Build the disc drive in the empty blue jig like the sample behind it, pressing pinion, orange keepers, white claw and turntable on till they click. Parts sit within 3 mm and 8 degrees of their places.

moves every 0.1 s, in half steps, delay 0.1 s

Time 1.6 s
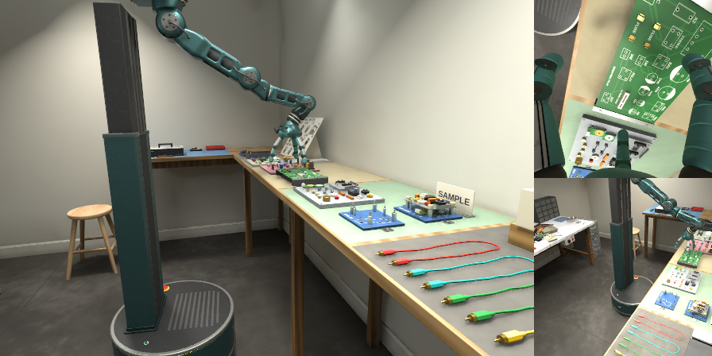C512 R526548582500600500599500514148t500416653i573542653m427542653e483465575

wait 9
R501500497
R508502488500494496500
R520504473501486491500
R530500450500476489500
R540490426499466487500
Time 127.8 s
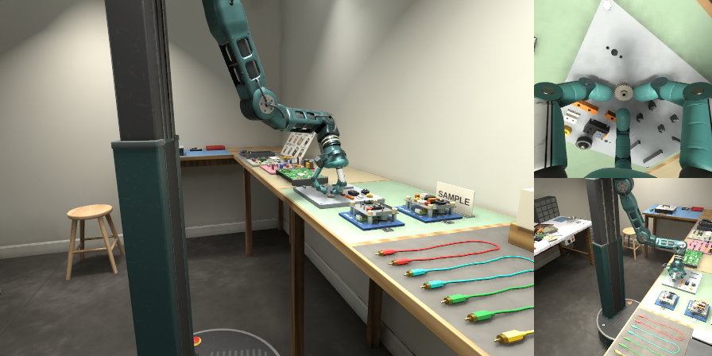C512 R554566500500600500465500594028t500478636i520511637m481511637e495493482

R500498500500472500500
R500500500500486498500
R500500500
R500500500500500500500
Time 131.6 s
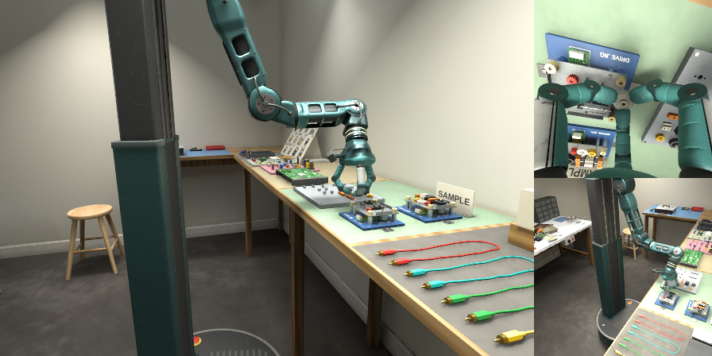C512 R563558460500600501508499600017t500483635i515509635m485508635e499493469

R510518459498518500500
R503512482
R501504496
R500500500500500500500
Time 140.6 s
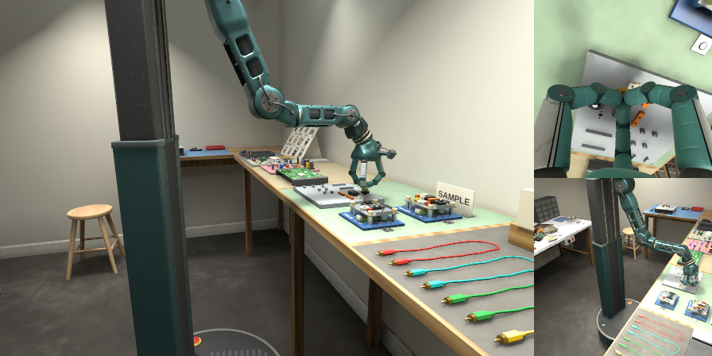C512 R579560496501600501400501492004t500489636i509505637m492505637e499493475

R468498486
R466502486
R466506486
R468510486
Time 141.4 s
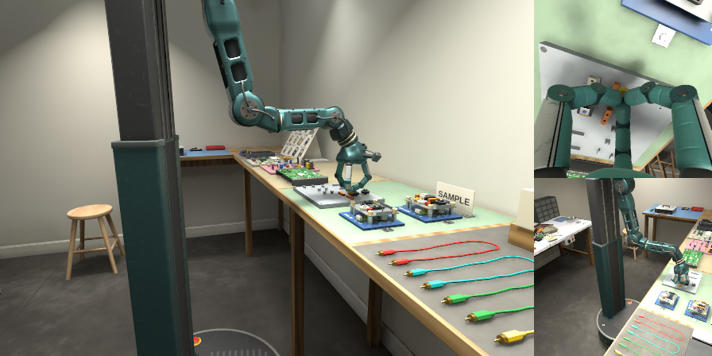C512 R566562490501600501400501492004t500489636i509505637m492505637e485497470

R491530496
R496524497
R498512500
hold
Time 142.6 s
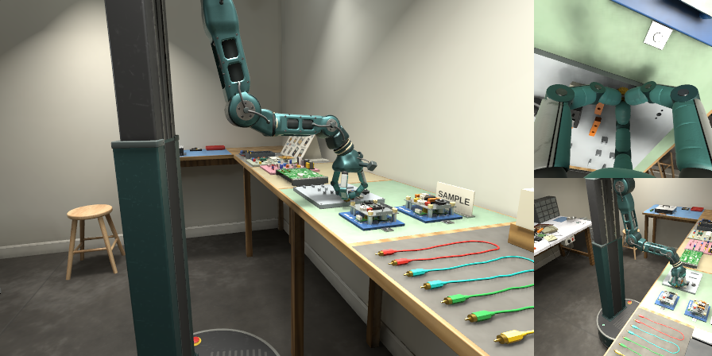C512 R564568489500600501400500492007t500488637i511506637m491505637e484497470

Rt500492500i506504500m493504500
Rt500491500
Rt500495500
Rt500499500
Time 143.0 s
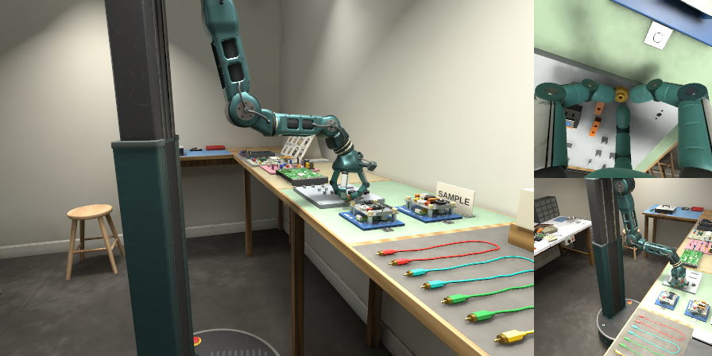C512 R564568489500600501400500492022t500479636i516509637m484509637e484497470

R500496500500504500500t500501500
R500492500500512500500
R500490500500522500500
R500492500500530500500
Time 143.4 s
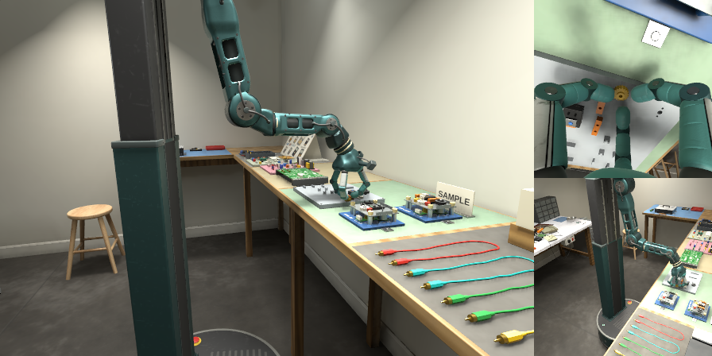C512 R564567489500600501400500498023t500480636i517510637m483510637e483497470

R502494500500532500500
R502496500500534500500
R500498500498534500500
R500496500498534500500
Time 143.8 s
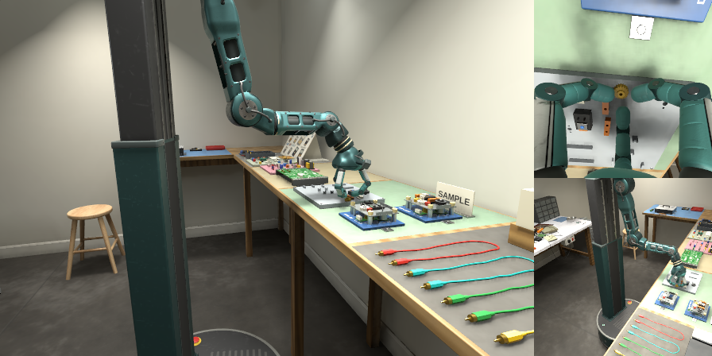C512 R564566489501600501402501521023t500480636i517510637m483510637e485497471

R500498500500526500500
R500498500
hold
hold
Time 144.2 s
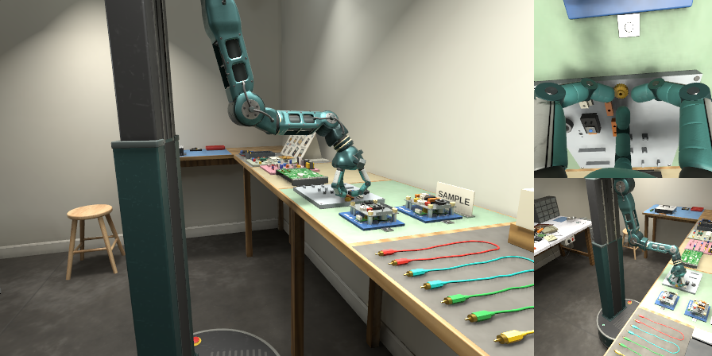C512 R564566489501600500406501535023t500480636i517510637m483510637e486497472

hold
R502512498500500502500
R504522499
R504524499
R502520498
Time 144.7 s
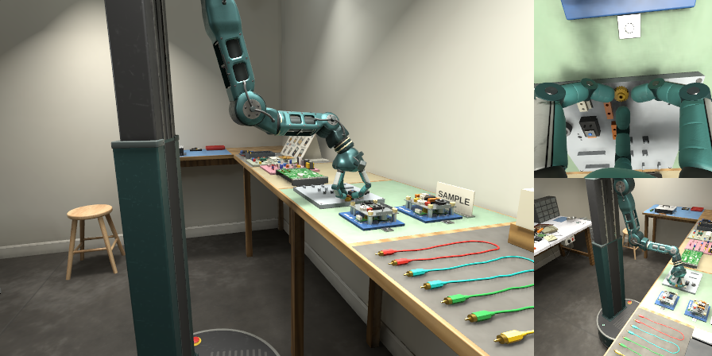C512 R564568489500600500406500535023t500480636i517510637m483510637e487497472

R500512500
hold
R498502500500500502500
Rm499501500
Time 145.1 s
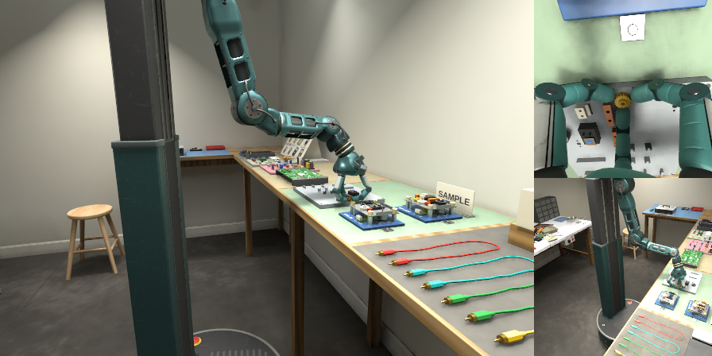C512 R565570489500600500406500535022t500480636i517510636m484510636e488496472

hold
Rt500503500i498499500m502499500
Rt500505500i496498500m504498500
R500502500
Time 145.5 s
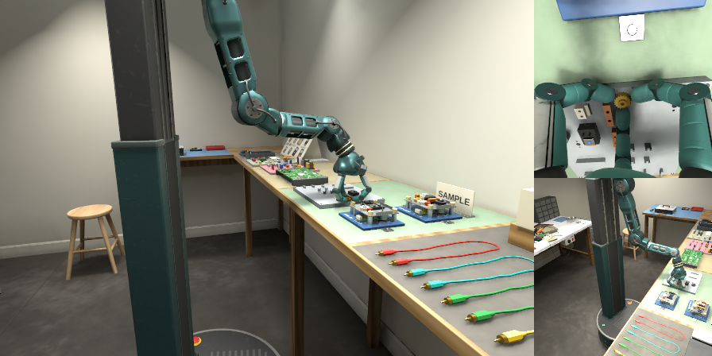C512 R564570489499600500406499535022t500481636i517510636m483510636e488496473

Rt500504500i496498500m504498500
Rt500499500i499500500m500500501
Rt500501499i497498498m503498498
Rt500503497i494496495m506496495
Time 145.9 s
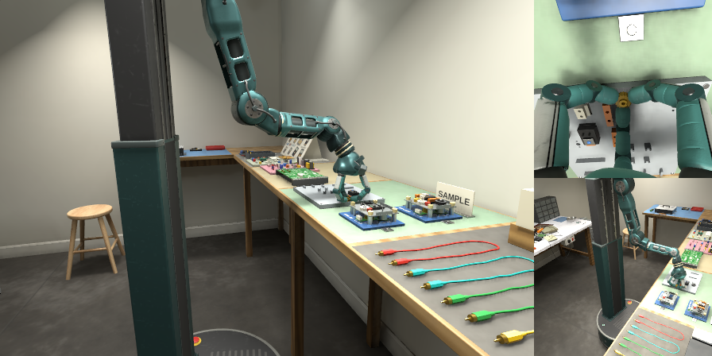C512 R564570489499600500406499535015t500485636i514508637m486508636e488496473

Rt500506496i492495494m508495494
Rt500505497i493496495m507496495
hold
hold
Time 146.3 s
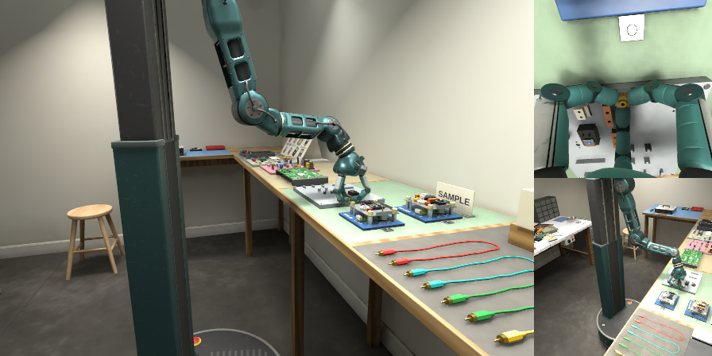C512 R564571489499600500406499535013t500485635i513507635m487507635e488496473

R501484496
R500468488
R501454464500498500500
R498454435500494500500
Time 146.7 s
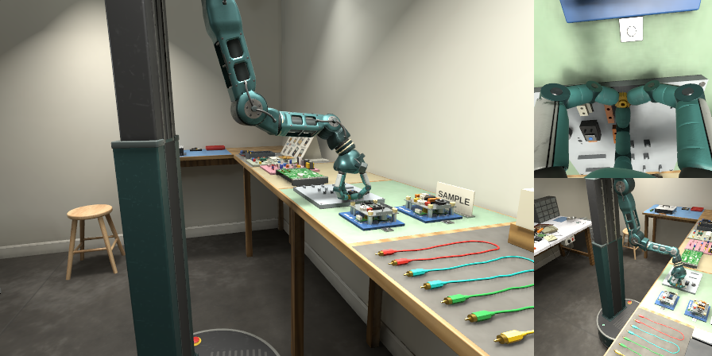C512 R565567488499600500406499535013t500485635i513507635m487507635e487497472

R501462409500492500500
R501476396500492500500
R501490396498492500500
R499500406498494500500
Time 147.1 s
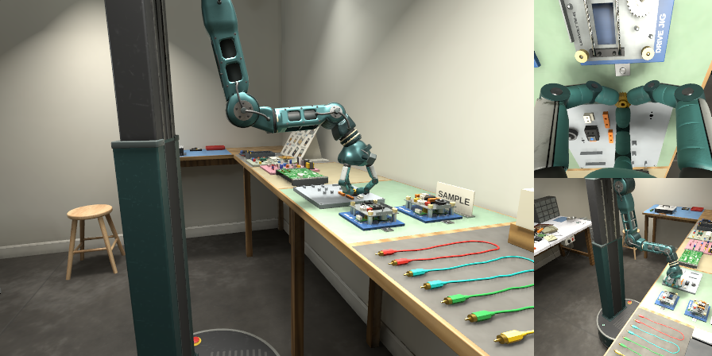C512 R565560471499600500405499531013t500485635i513507635m487507635e483498467

R501508431498496500500
R500512457500496500500
R500510480
hold
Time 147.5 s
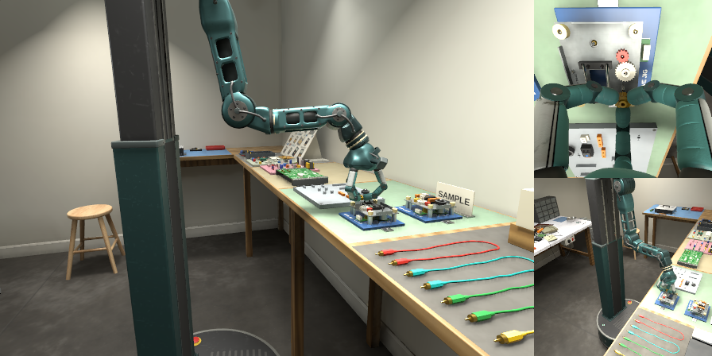C512 R564561456499600500404499527013t500485635i513507635m487507635e482498465

R502500500498500500500
hold
hold
R500504500
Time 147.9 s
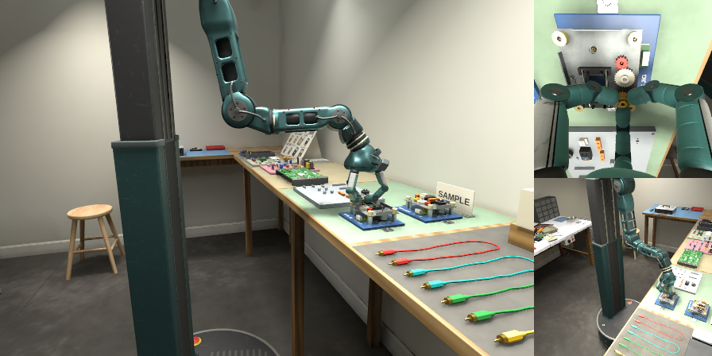C512 R565561455500600500404500526013t500485635i513507635m487507635e482498465

R502508500500502498500
R502508500
R500506500
R500506500
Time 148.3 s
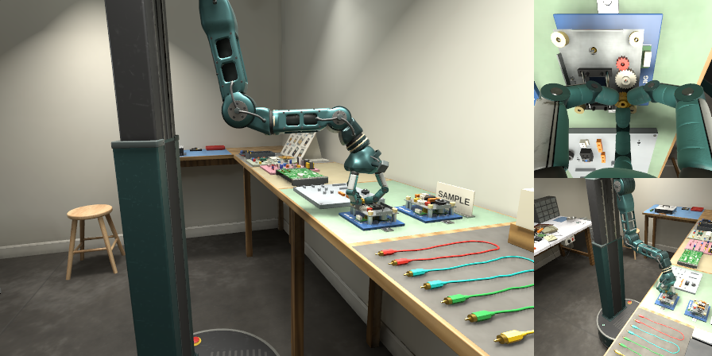C512 R565563455500600500404500527013t500485635i513507635m487507635e482498465

R500508500
R500512500
R500514500
hold
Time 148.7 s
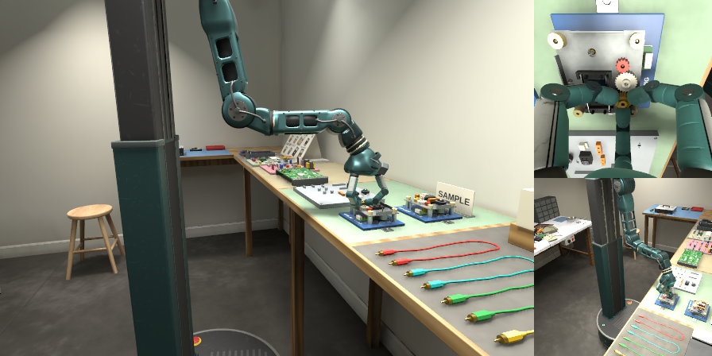C512 R565564455500600500404500527013t500485635i513507635m487507635e483498465

hold
Rt500503499i494496497m506495496
R498506500502498502500t500502499i497498498m503498498
Rt500499500i499500500m501500500
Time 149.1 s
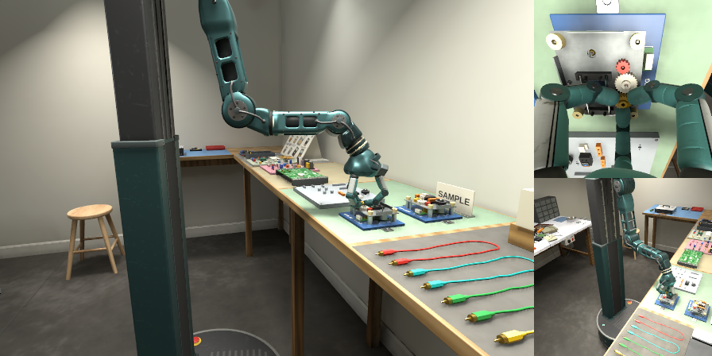C512 R565565455501600500404501527013t500486634i513507635m487507635e483498465

Ri501500500m499500500
Rt500498500i502501500m498501500
Rt500497501i502501500m498501500
Rt500496501i503502500m497502500
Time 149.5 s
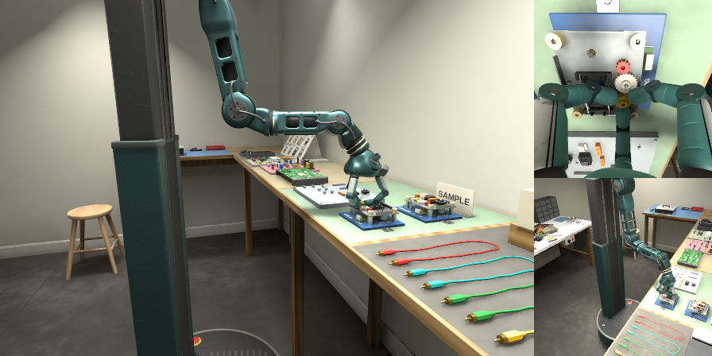C512 R565565455501600500404501527015t500485634i514508635m486508635e483498465

Rt500490503i508505501m492505501
Rt500489503i509505502m491505501
Rt500488504m491505502
Rt500490504i502501501m493504501
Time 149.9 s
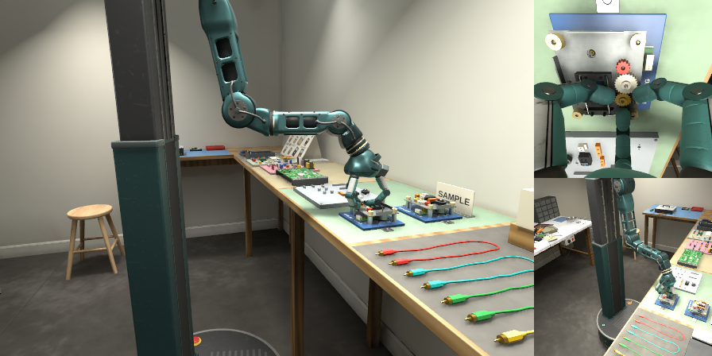C512 R565565455501600500404501527028t500479633i520512635m481511635e483498465

Rt500492504m495503501
Rt500493505m498501501
R500500502500502502500t500495505m502499500
R499488504t500496505m504498500
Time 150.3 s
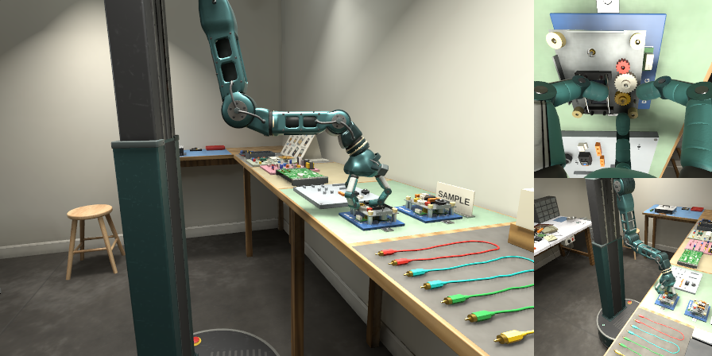C512 R565564455501600500404501527039t500472635i522513636m474515637e482498465

R503482517500510502500t500498504
R507478538502522500500t500502501
R512480555500532500500t500505498
R513486563500536500500t500505497
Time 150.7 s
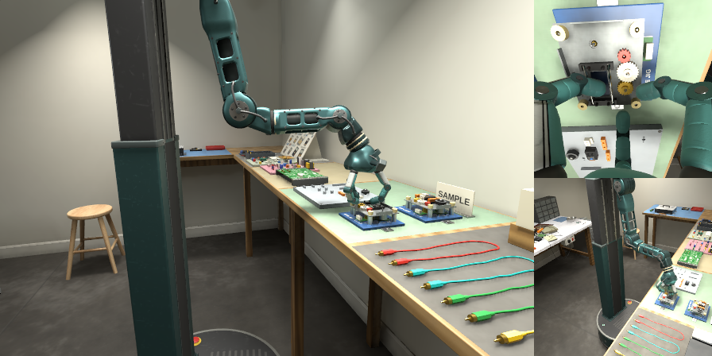C512 R566561459500600500406500534038t500469640i522513636m477513637e483498465

R513490563500538500500
R513494563500538500500t500502499
R513496563500538500500
R515498564502538500500
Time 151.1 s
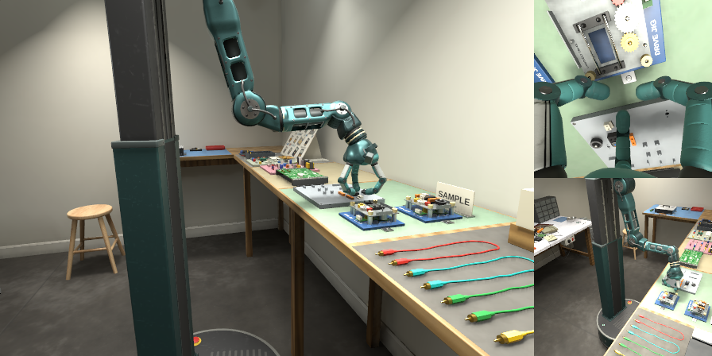C512 R568559472501600500418501557035t500474637i522513636m478513637e489496469

R515498564502538500500
R513500563500536500500
R513500563500536500500
R513502563502538500500
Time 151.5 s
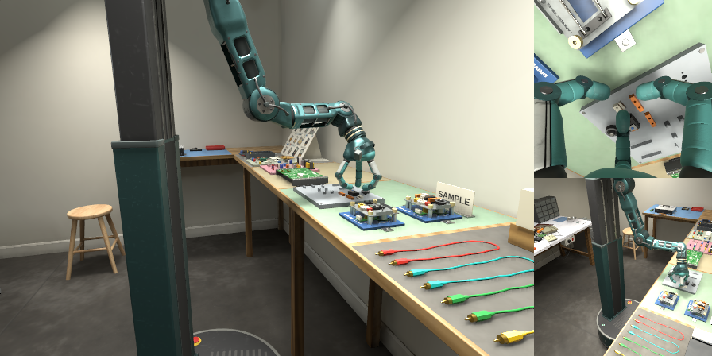C512 R571559485501600500436501577035t500475637i522513636m478513637e497493476

R513504563502538500500
R513508563500536502500
R512510555500532502500
R510514545500526500500
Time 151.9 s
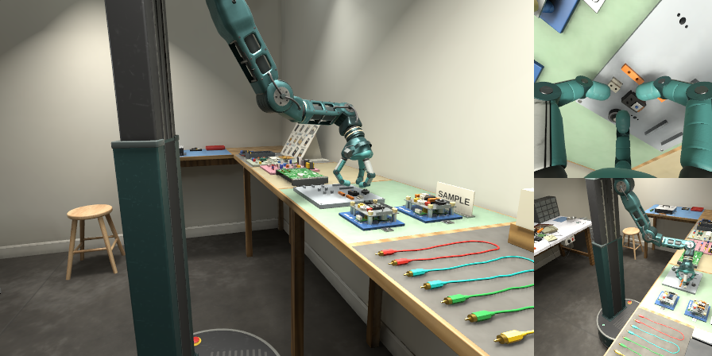C512 R573560498500600500458500591035t500475637i522513636m478513637e508487485

R505512527502518500500
R502506513
hold
hold
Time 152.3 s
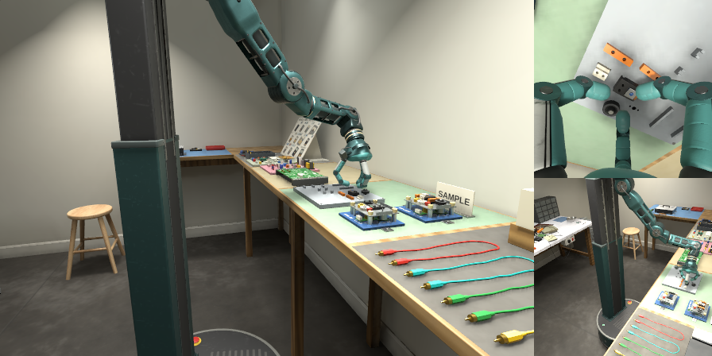C512 R575562504500600500471500596035t500475637i522513636m478513637e515481491

hold
R500504500
R500516500498498500500
R500528498498496500500
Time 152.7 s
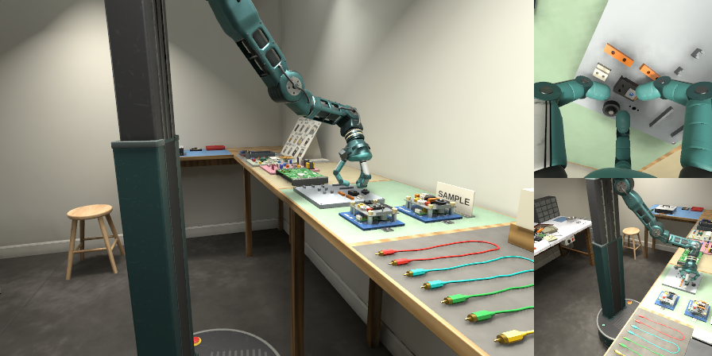C512 R574562504500600500471500596035t500475637i522513636m478513637e515481491

R500532498500496500500
R500526500500496500500
R500516500
hold
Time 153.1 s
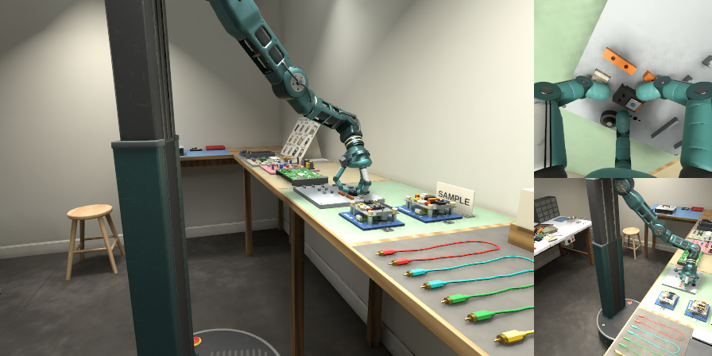C512 R574568504500600500468500595035t500475637i522513636m478513637e519477493

hold
hold
Rt500504500i496498500m504497500
hold
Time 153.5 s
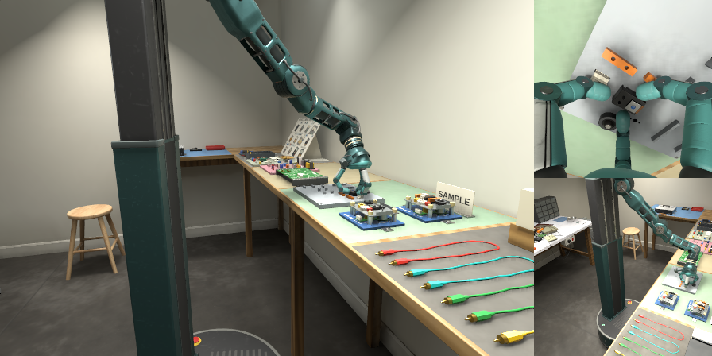C512 R575568504500600499468501595034t500475636i522513636m478513637e520476494

Ri496498500m504497500
Rt500499500i499500499m501499499
Rt500500499i497498498m503498498
Rt500503498i494496496m506496496
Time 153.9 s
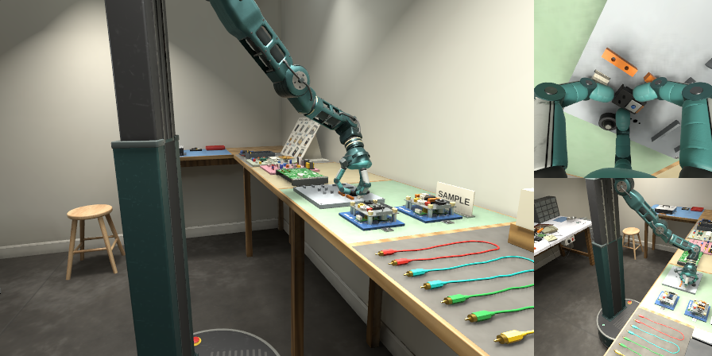C512 R575568504500600499468501595027t500479636i519511637m481511637e520476494

Rt500505497i491495494m509495494
Ri491495495
hold
hold
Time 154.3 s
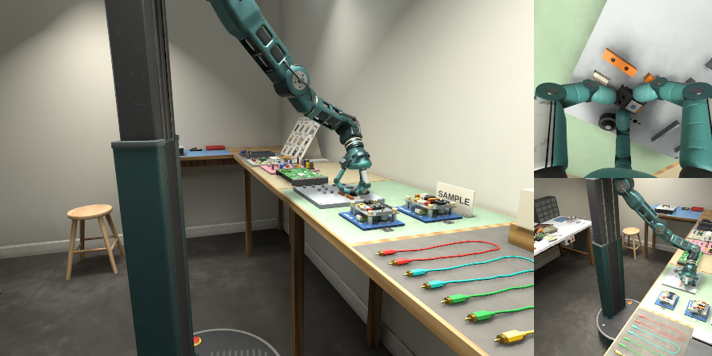C512 R574569504500600499468501595024t500483633i519511636m481511636e520476494

hold
hold
hold
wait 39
R499480496500504500500
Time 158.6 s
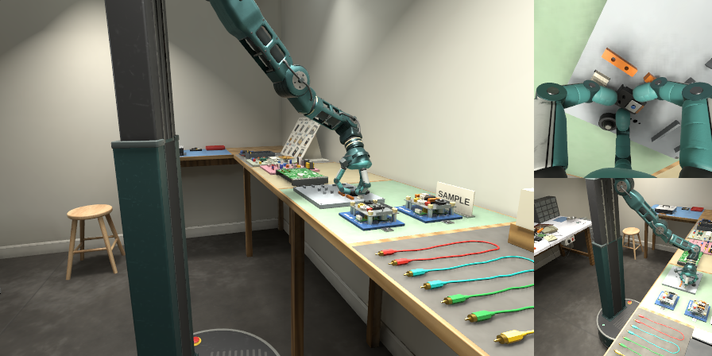C512 R575569504500600499468501595024t500483633i519511636m481511636e520476494

R498462487500510500500
R496452469500528500500
R495454450500546500500
R495464440500558500500
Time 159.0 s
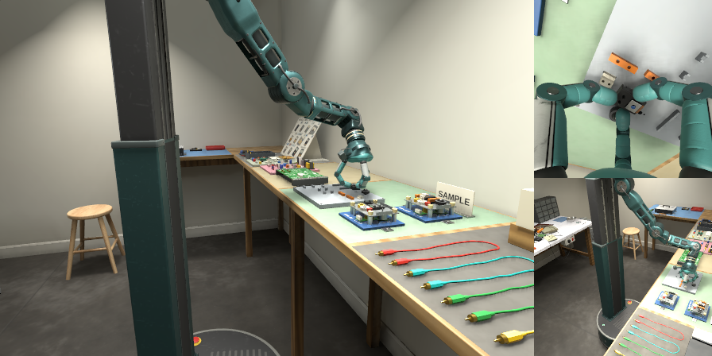C512 R574561500500600499480501598024t500483633i519511636m481511636e515481490

R496474436500560502500
R496482436498560502500
R496486436498560502500
R496488434498558502500
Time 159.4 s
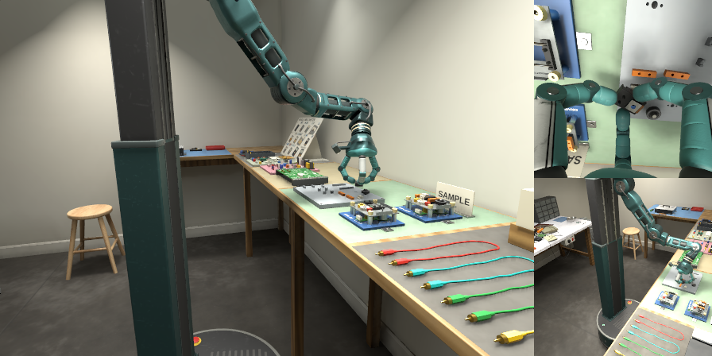C512 R573556487500600499523501597024t500483633i519511636m481511636e517482484

R494490432500558502500
R494494424500560502500
R493498415500558502500
R495502409500554502500
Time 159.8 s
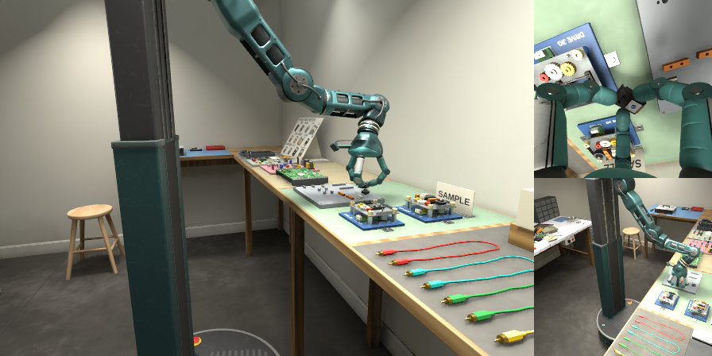C512 R572554472498600499561502579024t500483633i519511636m481511636e520481476

R493508415500548502500
R495510438500550502500
R497510463500554502500
R499506484500548502500
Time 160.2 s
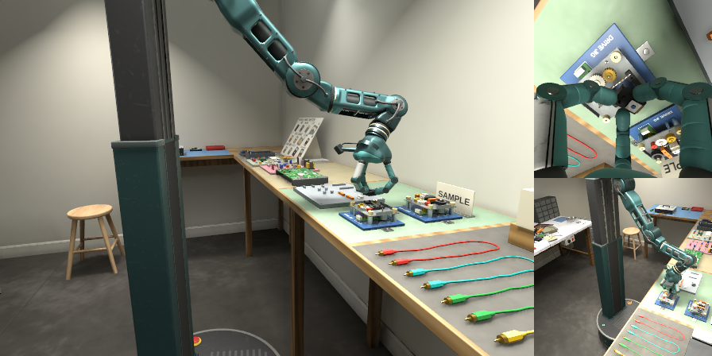C512 R571556457497600500585503552024t500483633i519511636m481511636e524479467

R499504494500534500500
R500502500500518500500
hold
hold
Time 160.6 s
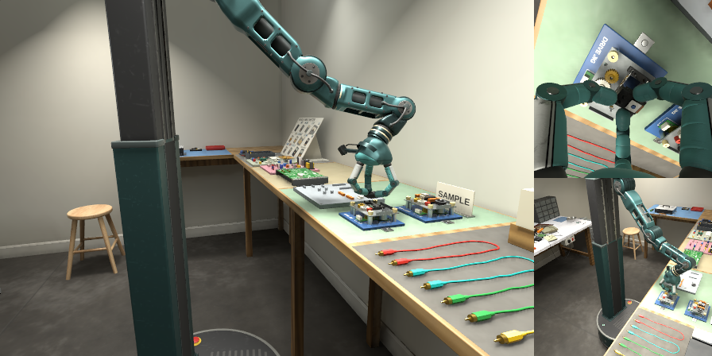C512 R571557456496600501594503533024t500483633i519511636m481511636e528476463

R500500500500500500500
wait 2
R500506500e500506500
R500512500e500512500
R500512500e500512500
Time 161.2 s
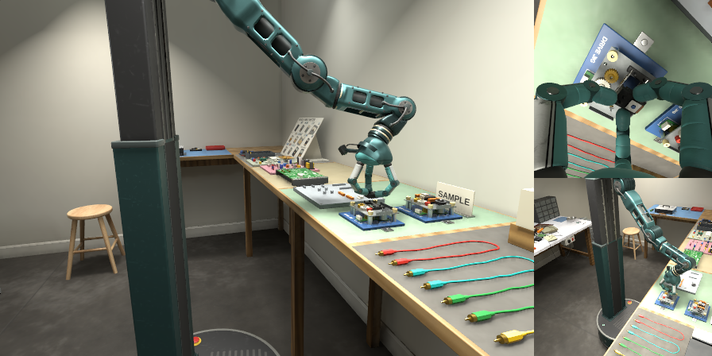C512 R571557456496600501594503533024t500483633i519511636m481511636e528475463

hold
hold
hold
R498502502500502502500
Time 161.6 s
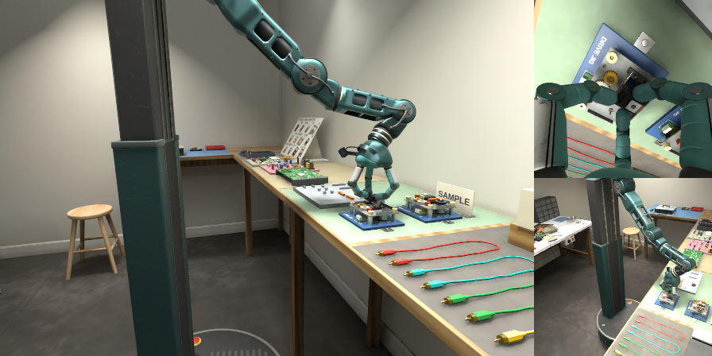C512 R571559456496600501594503533024t500483633i519511636m481511636e528477463

R500504502501502504500
R500512502502502502500
R502518500
R498518500
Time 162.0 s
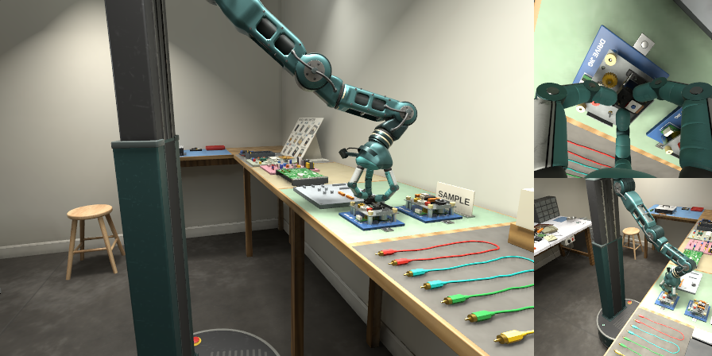C512 R570560456495600501595505532024t500483633i519511636m481511636e531474463

R500510500
R500508500
Re527468499
R500502500
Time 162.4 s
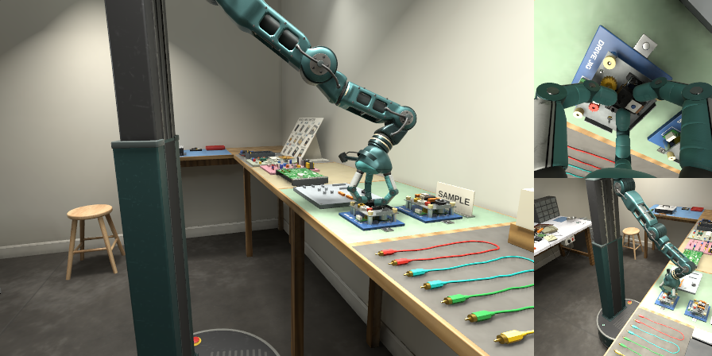C512 R571563456495600501595504532024t500483633i519511637m481511636e535470463

Ri491495494
R500502500
hold
hold
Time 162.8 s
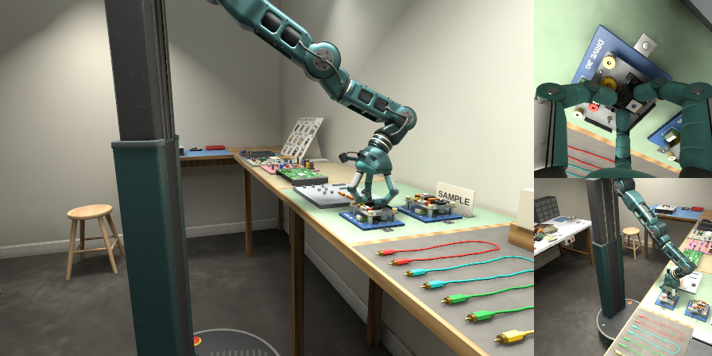C512 R571563456495600501595504531024t500483633i520511637m482511635e537468463

hold
Rt500498501i493496495m505497497
Rt500494503i498499498m500500499
Rt500492504i502501500m497502501
Rm496502501
Ri503502500m496502502
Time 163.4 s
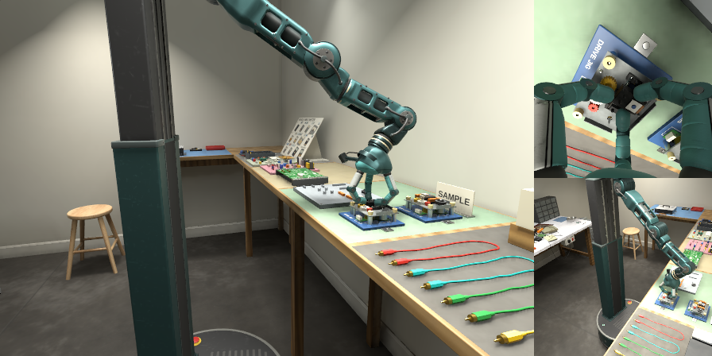C512 R571563456495600501595504531028t500478635i520511636m481511635e537467463

Rt500497501m496502502
Rt500497501m496502502
hold
R500498500t500498501e488516500
R500492500t500498501i502501501m496502503e475532501
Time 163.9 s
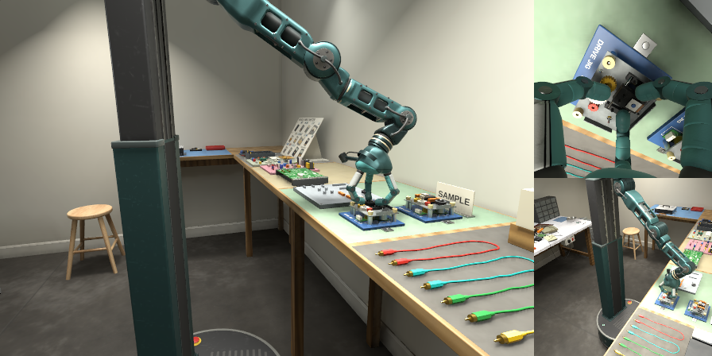C512 R571563456495600501595504532033t500475636i522513636m479512635e537467463

R498486500t500500501i500500501e469538500
R498482500t500501500m499501501e471532501
R498486500m501499499
Rm502499498
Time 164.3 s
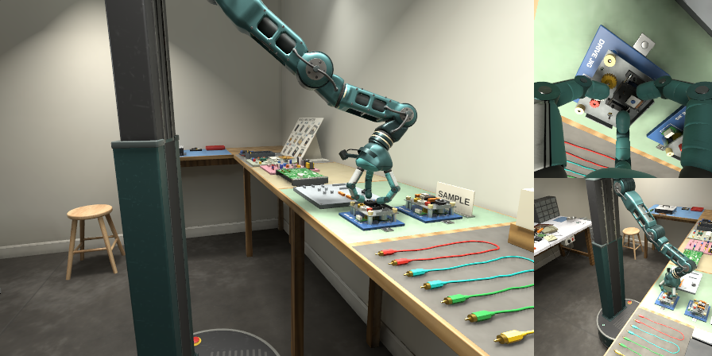C512 R571560456495600501595504532037t500474637i523513637m476514638e531474463

hold
hold
hold
R500498500500488500500t500502499i497498499m502499500
